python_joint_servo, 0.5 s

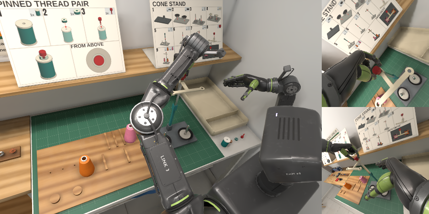R joints 26 51 37 127 98 -92 72, 358 -284 1183, 16 89 -42, 98 -18 0, 96, tips 15 -12 123, 21 106 124, 4 106 125, -13 107 122, -28 104 102. L joints 112 -1 -71 63 81 -85 34, 519 -116 1201, 1 0 -100, -85 53 -1, 5, tips -2 -33 124, 33 -60 125, 7 -45 69, -10 -41 62, -22 -41 56. Torso joints 379. Base. Camera 43 415 1681, 53 -48 -70, -56 -81 14
right.servo_j([0.452, 0.889, 0.645, 2.209, 1.708, -1.614, 1.257])
right.gripper.move(0.096)
right.move_thumb(0.015, -0.012, 0.123)
right.move_index(0.021, 0.106, 0.124)
right.move_middle(0.004, 0.106, 0.125)
right.move_ring(-0.013, 0.107, 0.122)
right.move_little(-0.028, 0.104, 0.102)
left.servo_j([1.963, -0.014, -1.238, 1.102, 1.408, -1.489, 0.597])
left.gripper.move(0.005)
left.move_thumb(-0.002, -0.033, 0.124)
left.move_index(0.033, -0.060, 0.125)
left.move_middle(0.007, -0.045, 0.069)
left.move_ring(-0.010, -0.041, 0.062)
left.move_little(-0.022, -0.041, 0.056)
torso.move(0.379)
base.move(0.000, 0.000, 0.000)

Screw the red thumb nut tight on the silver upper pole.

left.gripper.move(0.018)
left.move_thumb(0.017, -0.025, 0.124)
left.move_index(0.014, -0.067, 0.125)
left.move_little(-0.021, -0.041, 0.056)
